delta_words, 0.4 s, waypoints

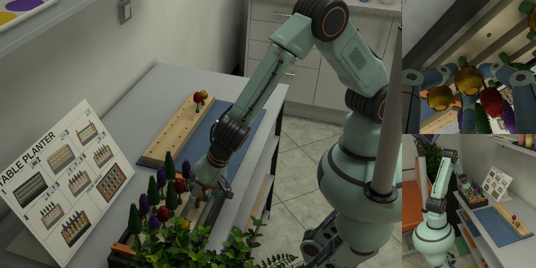R -11 867 902, -34 94 9, -94 -34 -2, 31, tips 0 -25 146, 20 11 146, -21 12 146. Base. Camera 981, 0 59 81, 100 0 0

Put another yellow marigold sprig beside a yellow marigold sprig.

R down 7 tipaway 0 open 5t500496500i503502500m497502500 B500500500
